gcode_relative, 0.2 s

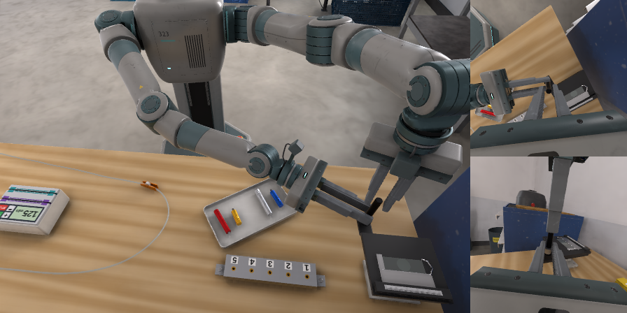R 792 441 102, 56 82 -11, 83 -56 0, 18. L 794 444 159, 5 1 -100, 54 84 4, 23. Camera 1063 158 635, -65 1 -76, 5 100 -3

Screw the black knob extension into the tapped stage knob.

T1 G91 G1 X0.0 Y0.0 Z0.0 A0.0 B0.0 C0.0 S0.0
T2 G91 G1 X0.0 Y0.3 Z0.1 A-0.4 B-0.2 C4.9 S10.9
